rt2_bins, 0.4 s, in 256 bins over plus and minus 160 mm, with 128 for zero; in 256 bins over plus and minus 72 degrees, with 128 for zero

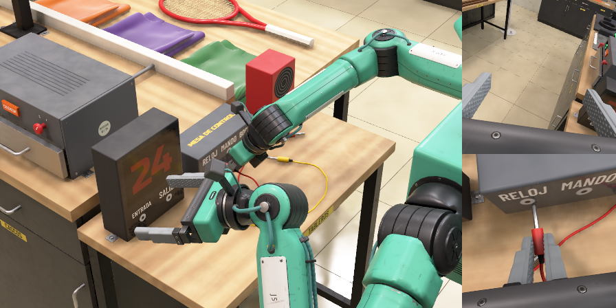R 660 20 913, 56 0 -83, 0 -100 0, 12. L 407 514 1260, 92 27 -29, 31 -95 9, 110. Base. Camera -249 1131 2040, 51 -62 -60, -78 -62 -2

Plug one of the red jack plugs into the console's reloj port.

0 136 133 118 128 128 128 255 128 128 128 128 128 128 0 128 128 128
